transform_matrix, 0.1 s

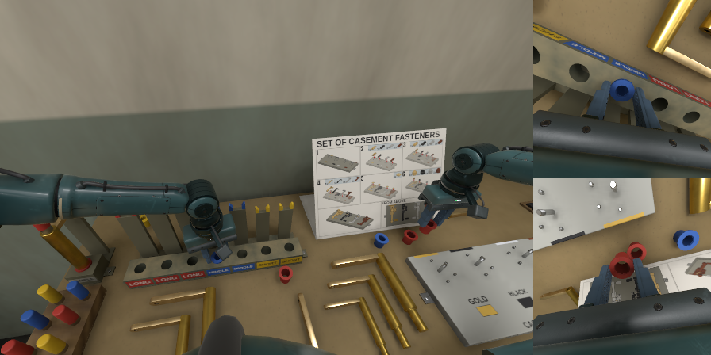R 423 -520 96, 0 -2 -100, 6 100 -2, 34. L 439 62 58, 2 -1 -100, -18 98 -2, 35. Base. Camera 113 -14 573, 76 -12 -64, -16 -99 0
right matrix: -0.998 0.063 0.001 0.423 0.063 0.998 -0.015 -0.520 -0.002 -0.015 -1.000 0.096; gripper: 0.034
left matrix: -0.983 -0.183 0.016 0.439 -0.183 0.983 -0.012 0.062 -0.014 -0.015 -1.000 0.058; gripper: 0.035
base: 0.000 0.000 0.000

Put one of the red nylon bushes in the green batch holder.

right matrix: -0.995 0.104 -0.007 0.426 0.104 0.995 -0.005 -0.451 0.006 -0.006 -1.000 0.104; gripper: 0.001
left matrix: -0.961 0.277 0.009 0.440 0.277 0.961 -0.019 0.063 -0.014 -0.015 -1.000 0.056; gripper: 0.033
